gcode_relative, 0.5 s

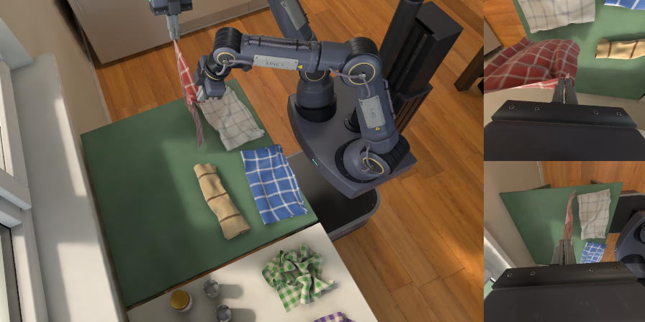R 493 -344 1151, 17 20 -96, -99 3 -17, 1. L 497 -150 1080, 33 -26 -91, 22 96 -19, 3. Base. Camera 651 490 1867, -19 -44 -88, -90 44 -3

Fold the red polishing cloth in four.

T1 G91 G1 X25.9 Y20.6 Z-15.5 A-0.4 B-0.4 C-0.6 S0.3
T2 G91 G1 X18.1 Y20.4 Z-13.4 A0.0 B0.1 C0.5 S0.0
